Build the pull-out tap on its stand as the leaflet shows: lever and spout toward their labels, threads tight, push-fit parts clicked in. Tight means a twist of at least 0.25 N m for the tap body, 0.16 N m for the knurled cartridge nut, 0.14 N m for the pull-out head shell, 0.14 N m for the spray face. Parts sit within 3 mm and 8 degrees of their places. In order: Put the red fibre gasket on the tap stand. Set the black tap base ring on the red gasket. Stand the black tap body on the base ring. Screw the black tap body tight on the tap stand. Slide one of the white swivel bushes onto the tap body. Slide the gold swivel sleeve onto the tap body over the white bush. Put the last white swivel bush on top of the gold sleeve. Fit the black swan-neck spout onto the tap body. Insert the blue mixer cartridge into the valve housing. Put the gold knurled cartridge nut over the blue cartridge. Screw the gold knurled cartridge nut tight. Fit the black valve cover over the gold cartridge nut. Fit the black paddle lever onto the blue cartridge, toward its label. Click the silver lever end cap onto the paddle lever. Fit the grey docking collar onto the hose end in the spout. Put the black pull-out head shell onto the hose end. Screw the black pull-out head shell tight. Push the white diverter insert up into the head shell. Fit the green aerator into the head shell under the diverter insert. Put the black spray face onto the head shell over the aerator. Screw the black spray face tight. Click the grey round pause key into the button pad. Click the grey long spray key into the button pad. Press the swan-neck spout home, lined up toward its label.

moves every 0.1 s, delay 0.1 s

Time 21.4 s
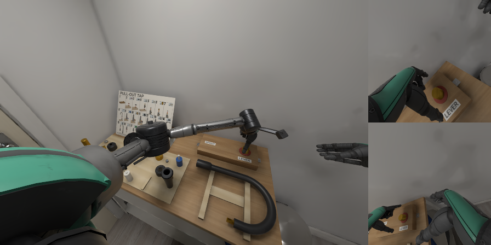C536 R621589324423550539561540568096t515488623i521606624m504606625r487607622l472604602e607573213 L572608357500600501439500421071t515511623i516394624m506456577r490460566l478461559e473562322 E532531

hold
hold
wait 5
L490495502500502500500t500494502i499502501
L479489504499505500500t500487502i499507502
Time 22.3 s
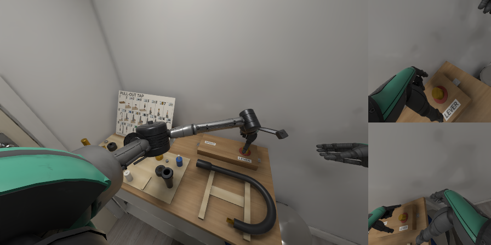C536 R621589324423550539561540568096t515488623i521606624m504606625r487607622l472604602e607573213 L572608357500600501439500421071t515512623i515394624m506456574r490460566l478461559e473562322 E532531

L469487507499507500500t500485500i500511501
L462488508498508500500t500489497i500513500
L454488509498509500500t500493494i500511495e452492507
L448488510498511500500t500496494i500505497
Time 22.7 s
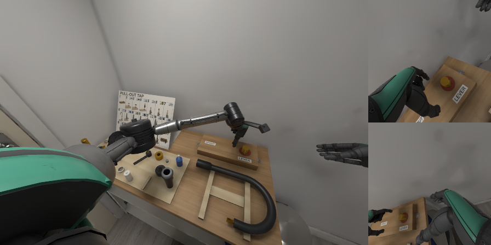C536 R621589324423550539561540568096t515488623i521606624m504606625r487607622l472604602e607573213 L559603360500600499431499427047t515495623i515409625m506456574r490460566l478461559e460561325 E532531

L442489512498512500500t500495500i500505500
L438492512498513500500t501483499i502519496m500500498r500500498l501499499
L436494512498513500500t500501499i500501496m500501500r500500501l501500500
L436496511498513499500t498506497r500500501
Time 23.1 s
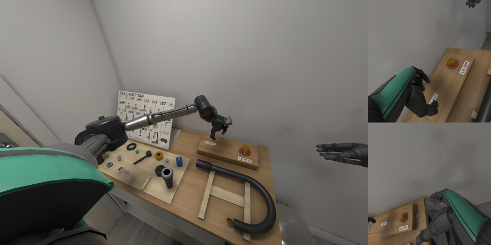C536 R621589324423550539561540568096t515488623i521606624m504606625r487607622l472604602e607573213 L534599365500600497420498441027t515483620i516425621m506456573r490460565l479461559e437557325 E532531

L436498512499513499500t500509498m500500501r500500501l500500501
L436500512499513500500
L435502511499513500500t501501500
L435503511499512500500
